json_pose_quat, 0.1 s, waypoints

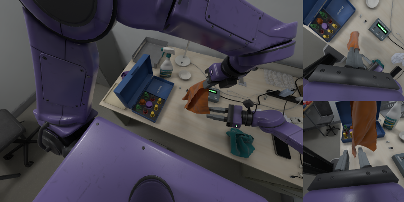R 410 -166 208, -1 88 -47, 100 1 0, 30. L 436 -74 362, 22 14 -97, 52 -85 0, 2. Base. Head 25 62. Camera 108 27 697, 43 20 -88, 42 -91 0
{"right": {"position": [0.410, -0.166, 0.208], "rotation": [0.366, -0.604, -0.609, -0.361], "gripper": 0.030}, "left": {"position": [0.436, -0.074, 0.362], "rotation": [0.036, -0.954, -0.268, -0.126], "gripper": 0.002}, "base": [0.000, 0.000, 0.000], "head": [0.435, 1.082]}

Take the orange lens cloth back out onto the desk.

{"right": {"position": [0.410, -0.154, 0.202], "rotation": [0.377, -0.597, -0.602, -0.373]}, "left": {"rotation": [0.035, -0.956, -0.264, -0.125], "gripper": 0.000}, "head": [0.430, 1.081]}
